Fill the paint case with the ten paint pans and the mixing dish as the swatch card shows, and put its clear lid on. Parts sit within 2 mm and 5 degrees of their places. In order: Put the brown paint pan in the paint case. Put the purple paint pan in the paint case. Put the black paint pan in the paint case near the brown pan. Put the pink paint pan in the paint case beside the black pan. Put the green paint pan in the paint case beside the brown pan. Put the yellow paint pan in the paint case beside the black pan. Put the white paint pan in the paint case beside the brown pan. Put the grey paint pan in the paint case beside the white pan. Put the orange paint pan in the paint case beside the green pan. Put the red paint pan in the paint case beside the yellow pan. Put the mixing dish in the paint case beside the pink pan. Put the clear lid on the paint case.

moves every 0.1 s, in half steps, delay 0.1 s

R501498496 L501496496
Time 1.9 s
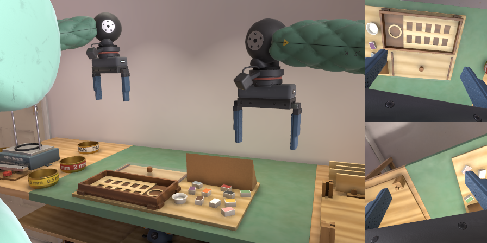C511 R544545409500600500416500554110e619508309 L444527486500600500416500554110e330495434

R510498480 L526496503496492501500
R524498453 L563496514487482500500
R536498435 L594498521483474501500e606462535
R536498433 L607498525481470501500e620464537
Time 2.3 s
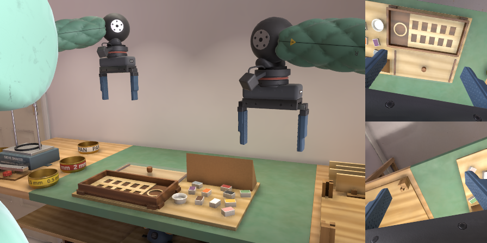C511 R549545400500600500416500554110e622511301 L458527490500600490409504541110e342490438

R522498452 L605498525479468500500e622474538
R507496477 L600500527479468500500e622484538
L600500529479468500500e625490535
L604498528481470501500e627506537
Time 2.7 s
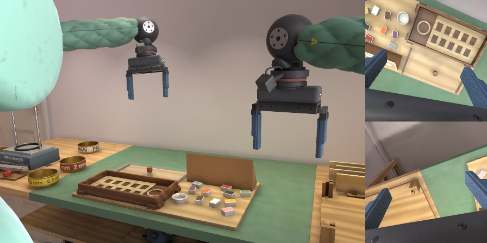C511 R551545396500600500416500554110e624512295 L479527496503597475402508518110e366485445

L603496526481470501500e620532546
L605496525479468500500
L605498527479470500500
L605496527481470501500
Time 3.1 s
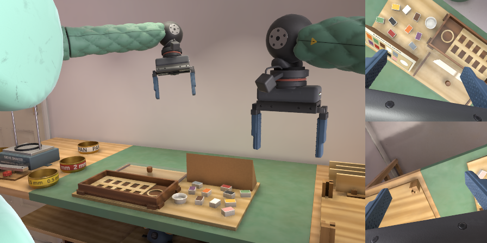C511 R551545396500600500416500554110e624511295 L502527502509592462400508495110e389490452

L599498525484470499500e623550530
L589498522484472499500
L560500516487482500500
L526496505494492498500
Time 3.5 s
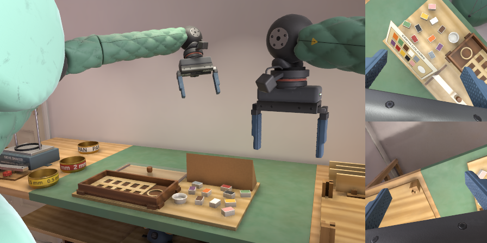C511 R552545396500600500416500554110e624511295 L518527507515588455403506478110e408497455

hold
hold
hold
hold
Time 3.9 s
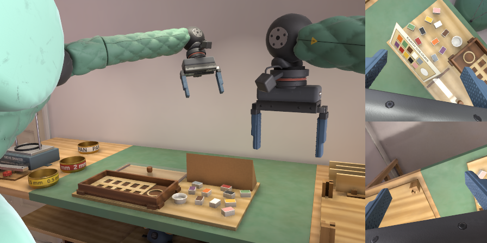C511 R551545395500600500416500554110e624511295 L518527507517588455403507477110e408497455

L496530478508506502460
L491562454514514502460
L484576441518518501460e463508506
L482576441518518501460e466504503
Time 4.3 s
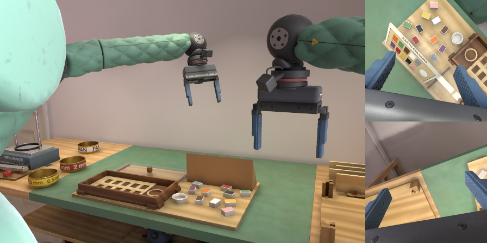C511 R552545395500600500416500554110e624512295 L517538500512591461401507486070e401497456

L484576439518516501462e474506505
L488580442518518501500e479512506
L488582440518518501500e483514508
L488578442516518503500e488514507
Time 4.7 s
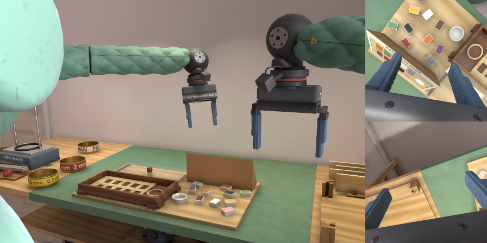C511 R552545396500600500416500554110e624512295 L514557486506596474400507501052e392497456

L486576442516518503500e492512506
L486578442518518501500e496510505
L488578442518516501500e499510504
L488580442518516501500e507512506
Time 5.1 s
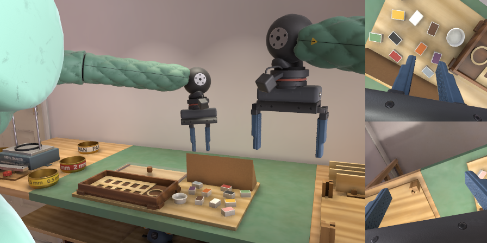C511 R551545395500600500416500554110e624512295 L512574474502599486401504514032e388497456

L490582449516518501500e512514508
L490584455516518501500e518514509
L493580469516516503500
L495564482514512502500
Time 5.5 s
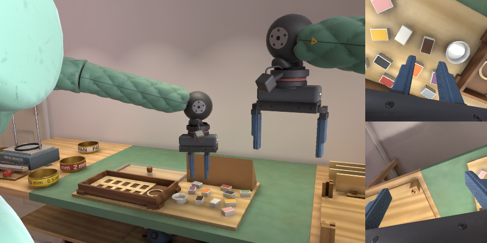C511 R551545395500600500416500554110e624511295 L510590466500600497403501525032e389499457

L496536493
hold
L498496499
L498496499500502500500
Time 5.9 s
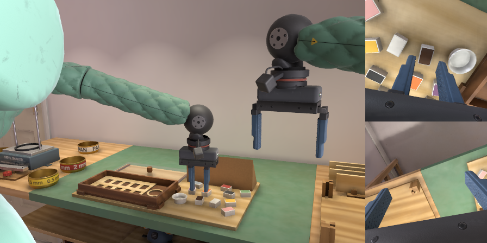C511 R551545395500600500416500554110e624511295 L510595466500600500404500528032e390500457

hold
hold
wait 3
L497494497
hold
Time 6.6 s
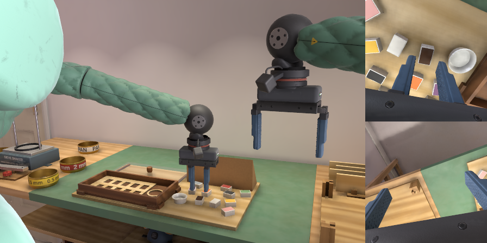C511 R552545395500600500416500554110e624511295 L510595466499600500404499529032e390500457

hold
hold
L498520499
L498540499501498498500e520522510
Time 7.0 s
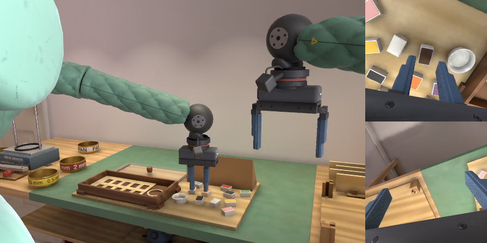C511 R551545395500600500416500554110e624511295 L510596465499600500404499529032e390501458

L499544498
L501528498500500500484
L498514499
L496502499
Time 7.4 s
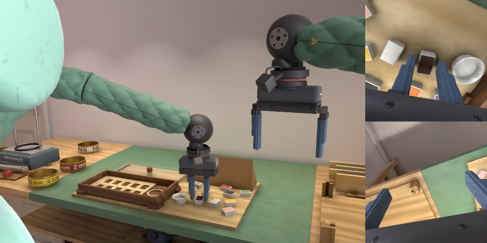C511 R552545396500600500416500554110e624512295 L510603466500600500404500528029e391503459

hold
hold
hold
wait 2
L498468499
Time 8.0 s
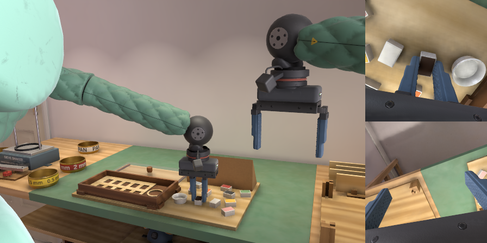C511 R552545395500600500416500554110e624512295 L510603465500600500404500528021e391503459

L493438502e494484492
L469426514500502500500e469484491
L442436527500504500500e446494493
L422458540500506500500e430514498
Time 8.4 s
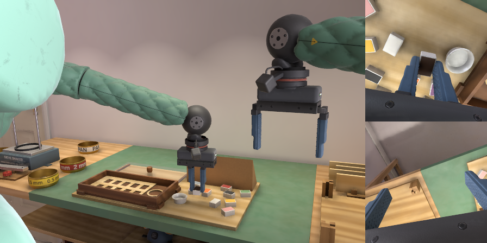C511 R552545395500600500416500554110e624511295 L504591469500600500405500530021e382499456

L414480546500506500500e418548509
L409492548500506500500e416558509
L407498548e423544500
L405496547500504500500e425532493
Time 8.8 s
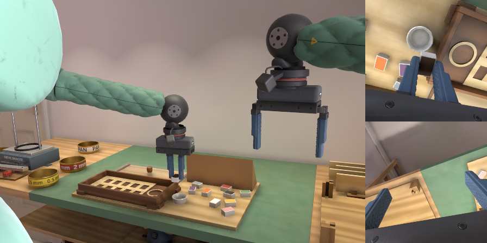C511 R551545396500600500416500554110e624512295 L485588479500600500406500533021e363508456

L407494546500506500500e432528490
L407496546502506501500e432538490
L409498548501506502500e431558494
L409502546499506502500
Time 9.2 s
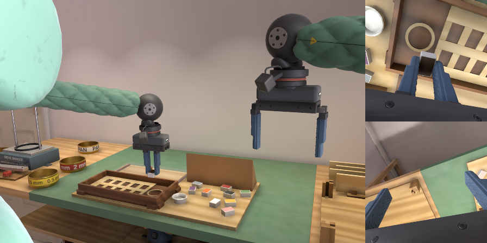C511 R551545395500600500416500554110e624512295 L465588489500600501407500538021e345516453

L412506545500504500500
L419516541500504500500
L436530533500504500500
L461542518e490518499
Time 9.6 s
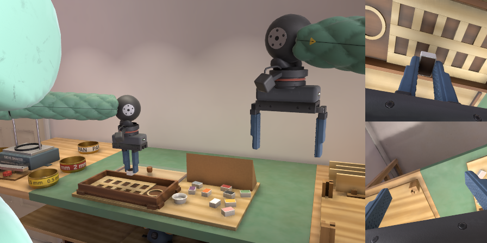C511 R551545396500600500416500554110e624512295 L448592498500600500409501541021e332525449

L488542505e507510506
L501526498
hold
hold
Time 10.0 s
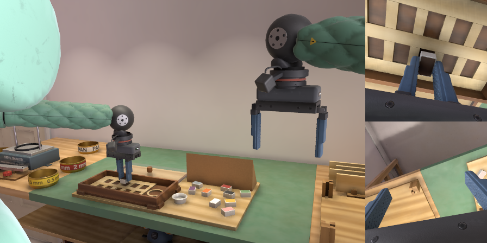C511 R551545396500600500416500554110e624512295 L447599499500600500409500541021e331527449

hold
hold
hold
L503496497
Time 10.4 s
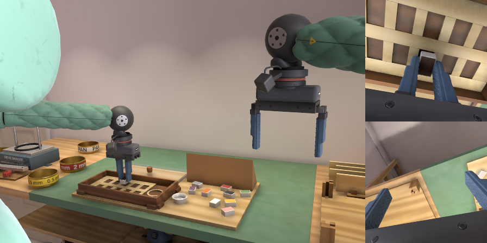C511 R551545396500600500416500554110e624512295 L447599499500600500409500541021e331527449

L506496495
hold
hold
hold
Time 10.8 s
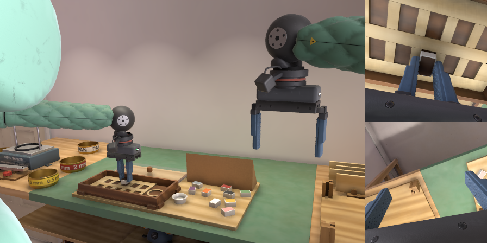C511 R551545396500600500416500554110e624512295 L447599499500600500409500541021e332526449

L499498498502502501500
L501502498
L501508498
L501510498
L499506498
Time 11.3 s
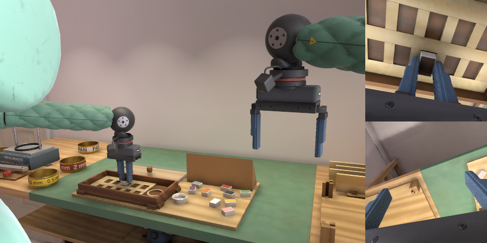C511 R551545396500600500416500554110e624512295 L447601499500600501409500542021e332527449

hold
L501496498
hold
L501496498500500500510
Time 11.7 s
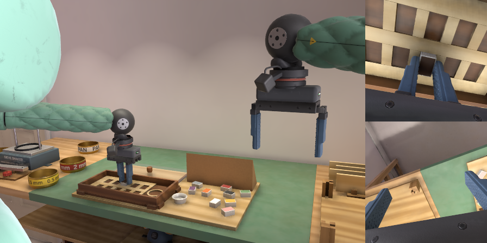C511 R551545396500600500416500554110e624512295 L447601499500600501409500542021e332527449

L501496496500500500506
hold
hold
L501492498
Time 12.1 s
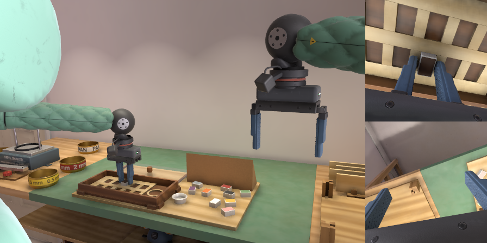C511 R551545396500600500416500554110e624512295 L447601499500600500409500542027e332527449

L501468498500498500500
L507442496500498500505
L539440488500494500500e542470514
L571456479500492500500e570460525
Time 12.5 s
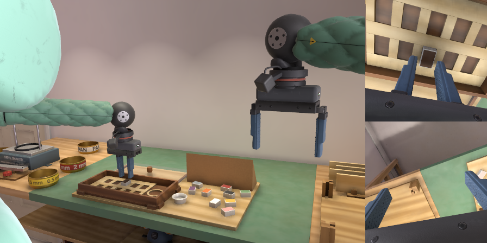C511 R551545396500600500416500554110e624512295 L450593498500600500408500539032e334524450

L593474473499490502500e589462532
L600486473500488500500e594472534
L602494473500488500500e599472531
L600496473500488500500e600478529
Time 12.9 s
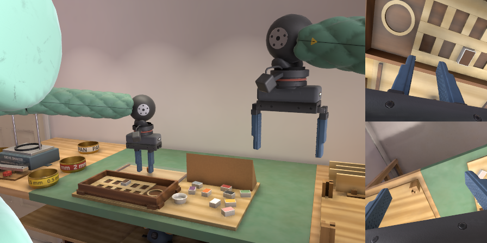C511 R551545396500600500416500554110e624512295 L471590493500600500405500532032e351516455

L600496471500490500500e600484527
L598498470502490499500e601486523
L598502472502490499500e603488520
L595506474501488498500e603492518
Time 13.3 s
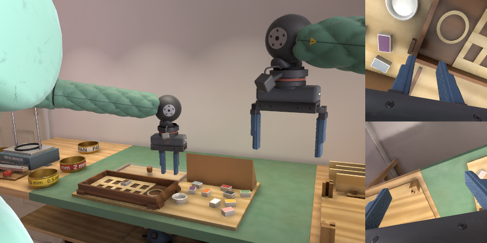C511 R551545396500600500416500554110e624512295 L494590487500600501403499523032e370512459

L581516478500490500500
L557526483500492500500
L530520490
hold
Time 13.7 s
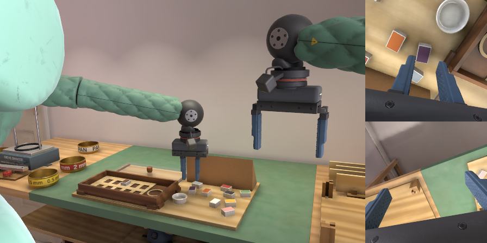C511 R552545396500600500416500554110e624512295 L505595484499600500402499518032e383512462

hold
hold
hold
hold
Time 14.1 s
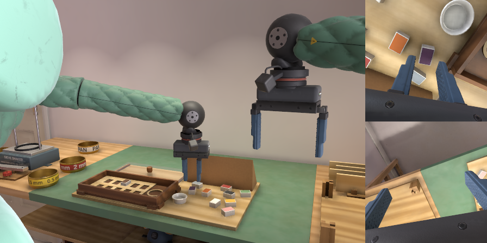C511 R551545395500600500416500554110e624512295 L505595484500600500402500519032e383512462

L498498499
L496498501
hold
hold
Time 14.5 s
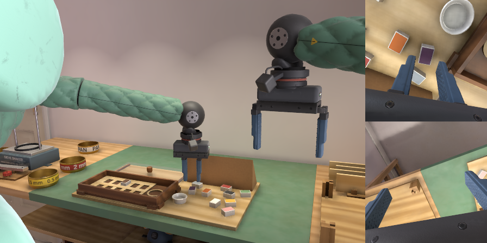C511 R551545396500600500416500554110e624512295 L505595485500600500402500519032e383512462

hold
L499520496
L499540496e518522509
L499542498e518522509
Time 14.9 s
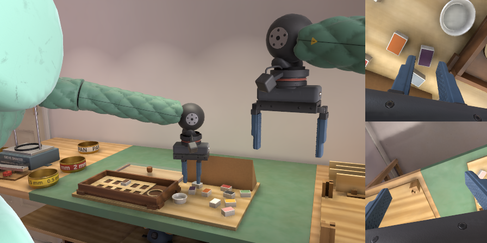C511 R551545396500600500416500554110e624512295 L505601484499600500402499519032e383514462

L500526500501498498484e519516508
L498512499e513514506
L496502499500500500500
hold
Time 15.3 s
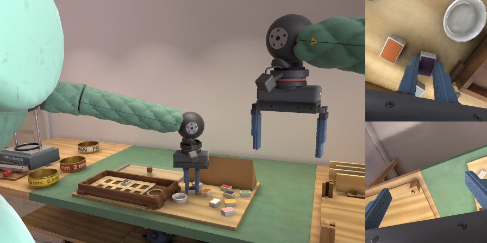C511 R551545395500600500416500554110e624512295 L505603484500600500402500518021e384515463

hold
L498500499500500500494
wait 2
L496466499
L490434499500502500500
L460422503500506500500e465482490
